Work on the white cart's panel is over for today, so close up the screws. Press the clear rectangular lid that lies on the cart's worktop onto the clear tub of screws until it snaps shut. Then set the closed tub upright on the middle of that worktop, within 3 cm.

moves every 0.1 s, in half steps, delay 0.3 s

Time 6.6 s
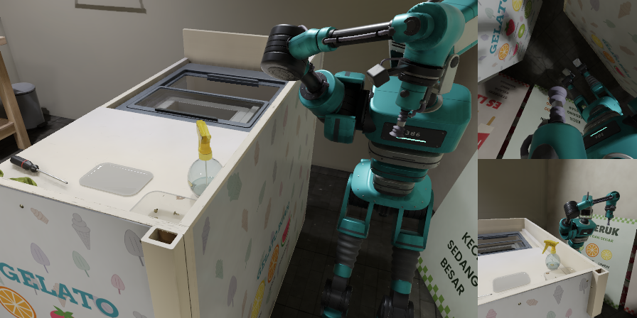C531 R570577401486599491437498578040e526554448

hold
R501492502
R502472506498500501500e500496492
R502454506496500501500e503486489
R503450501e506476494
R502460499e509478495
R499476496502500499500e505484496
R495500491504500499500e501494497
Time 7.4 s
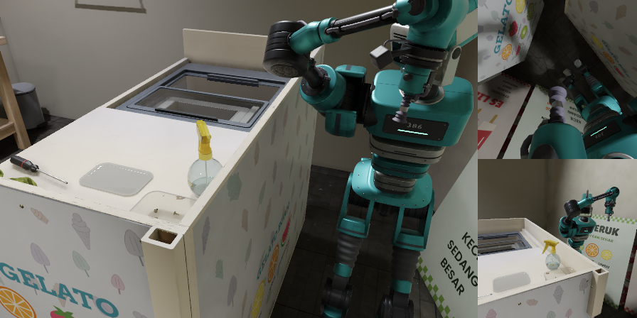C531 R571569402486598489437499578040e526552447

R496508493e499504496
Re496510495
hold
hold
R489500504499498503500e488494516
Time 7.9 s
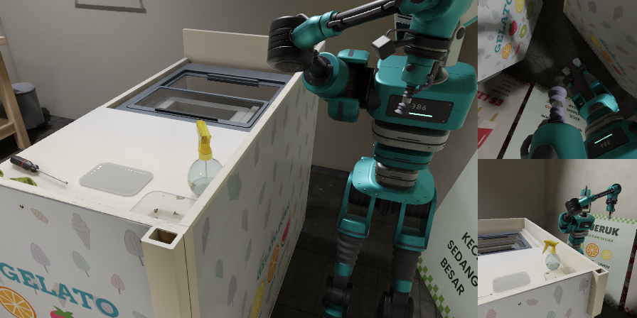C531 R570566401486599492437498578040e527549446

R472500511495494504500e480482536
R449498524490488507500e464478559
R427498535487484512500e450480582
R412502540488482516500e444496584
R406506542489482520500e444514578
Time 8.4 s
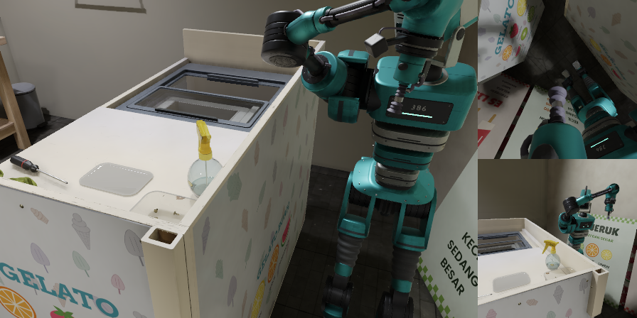C531 R566566403484598488435499576040e525547449

R404510542493482525500
R405512544499482530500
R407512543503484530500
R408516541506486532500
R407518539511488530500
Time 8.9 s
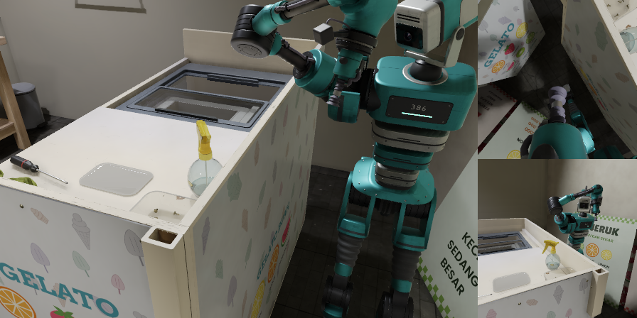C531 R541567414469592475423492563040e510548471

R410520540518488526500e479530553
R410522540522488518500e481532554
R408524541525488513500e484534551
R406528542526490511500
R408528541526488509500
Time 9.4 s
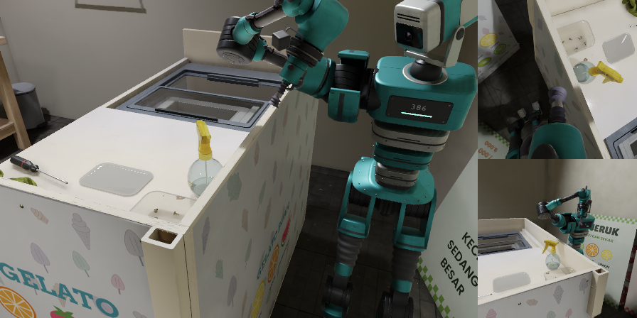C531 R515572425449584478421465550040e501557487

R410532540528488508500
R410534540527488506500
R410536540525488505500
R410536540523488506500
R412540540524486503500
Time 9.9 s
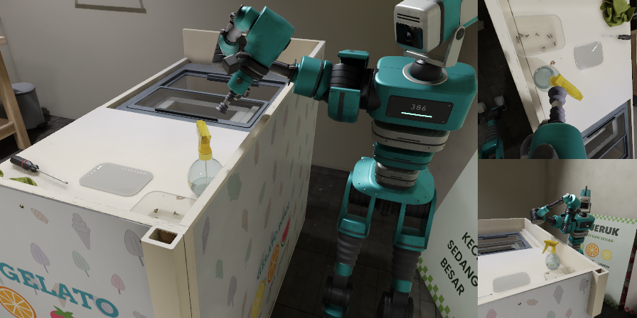C531 R489581437444583494420448530040e497569501

R413542537524486503500
R413544537521486502500
R413546537521486502500
R415550537521486502500
R419554536521486500500
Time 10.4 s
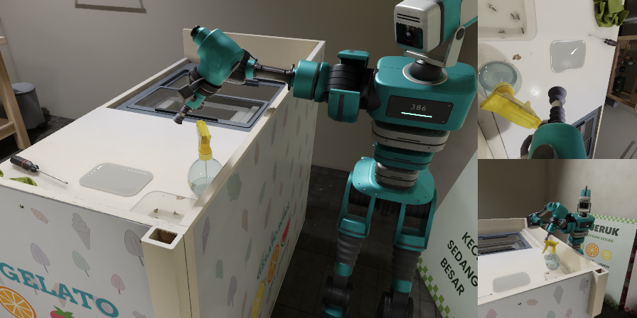C531 R464592447442581505419441507040e497579510

R426554531518488499500
R435550526515488500500
R455536518511490501500
R474522510506494500500
R489512504
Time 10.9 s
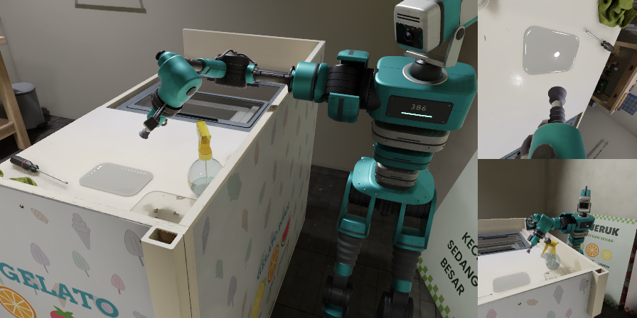C531 R442607457441580514419443485040e497585514

hold
hold
hold
hold
R496504501499500496500
R492512502497500490500
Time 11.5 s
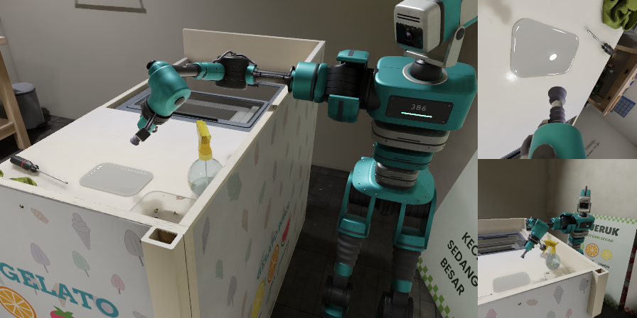C531 R437611460441579515420444480040e497585514

R490526503494500481500
R487536504494500473500
R485542505492500469500
R487546504491500465500
R489548504491498463500
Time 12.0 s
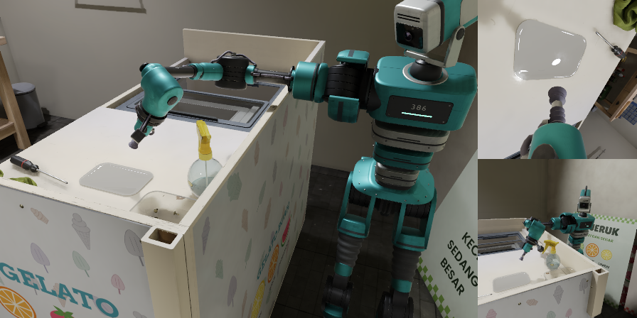C531 R435615460450586513414452481040e497585513

R489550504489500464500
R489550504489500466500
R490548503492500467500
R494544502492500473500
R496540501495500483500
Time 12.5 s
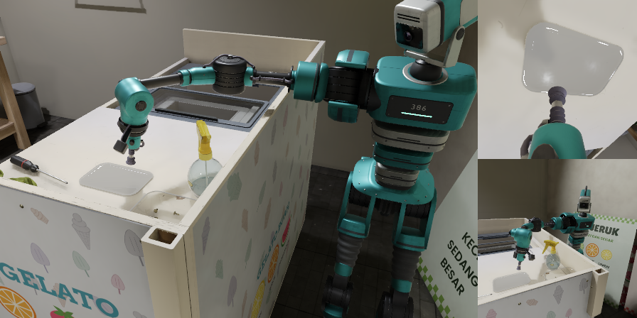C531 R431629461482598505403483484040e495584504

R498530501497500490500
R500522500
R500514500
R500508500
hold
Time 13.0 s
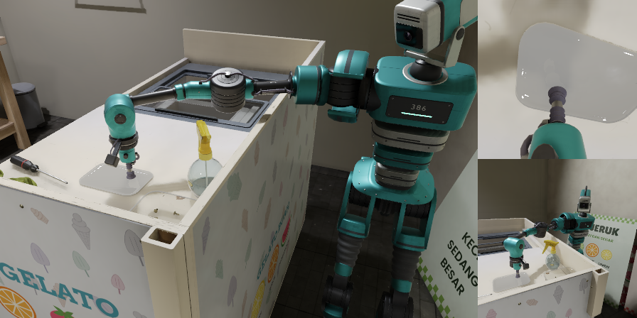C531 R430639462500600500401500484040e494589489

hold
R500502500500500500460
R500504500
hold
hold
hold
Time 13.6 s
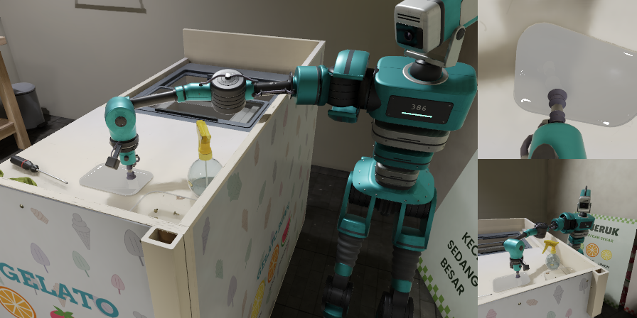C531 R430640462500600500401500484040e494590489

hold
hold
hold
R500490500
R500476500
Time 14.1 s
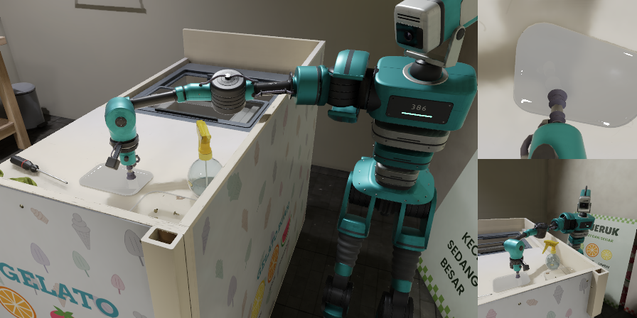C531 R430641462500600500401500484000e494590489

R503454497
R510436486
R523434466
R535444445
R545466428e505474496
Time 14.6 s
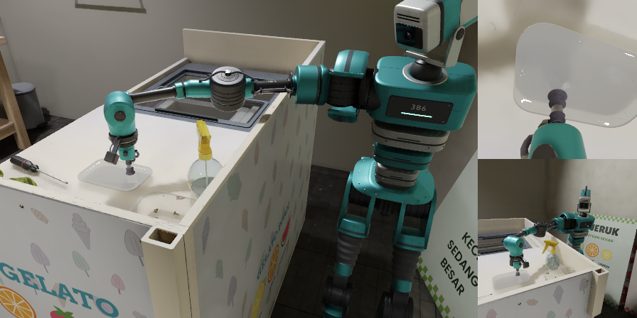C531 R430635461500600500401500484000e494588490

R551486420500500500500
R555498420
R558500423
R564500428
R569500433
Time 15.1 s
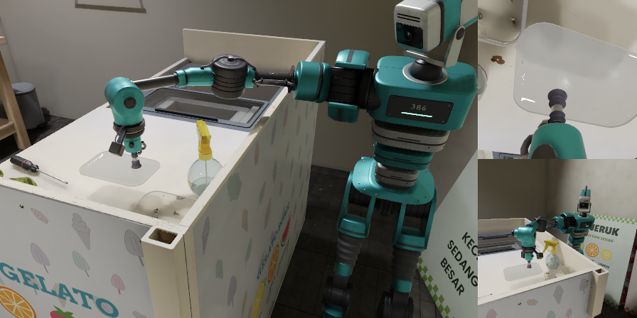C531 R440623445499600500401499484000e495580490

R573502438
R577502443
R572504448
R562508456e503494482
R543510470e504490484
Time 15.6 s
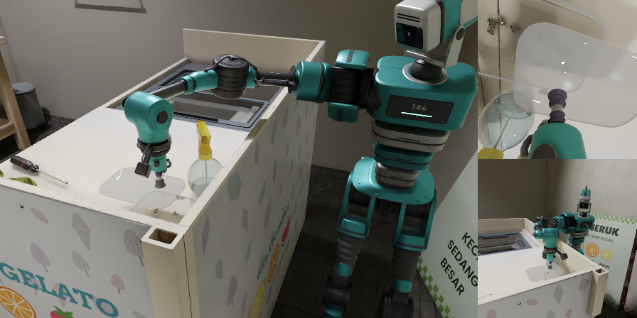C531 R459623426499600500401499484000e495579486

R526506482e502494487
R512504490e501502497
R503504497e499504498
hold
hold
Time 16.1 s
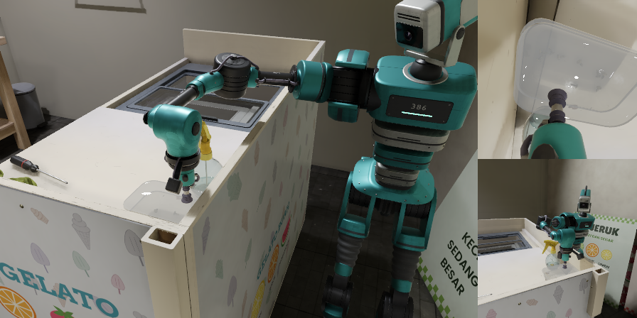C531 R473625415500600500401500484000e496577482

R499506498
R501510496
R501516497
R502518499
R500518500
